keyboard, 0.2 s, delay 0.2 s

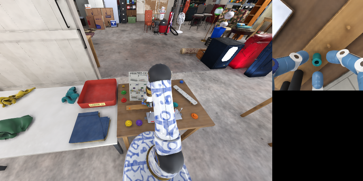R 116 741 504, 0 100 0, -32 0 95, 32, tips 0 -24 146, 20 12 147, -21 12 146. Base. Camera 779, 0 73 68, 100 0 0

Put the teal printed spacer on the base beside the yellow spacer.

-
